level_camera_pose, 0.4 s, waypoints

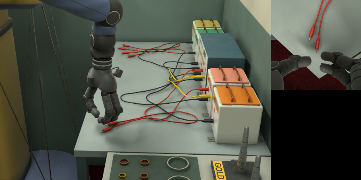R -113 626 1108, -6 100 -4, 68 1 -74, 19, tips 0 -22 159, 15 20 160, -15 20 160. Base. Camera 682, 0 43 90, 100 0 0
R472656527494600496568501426019t500500500i500500500m500500500 B500500500

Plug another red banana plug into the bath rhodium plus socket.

R479667532486599505563513424019
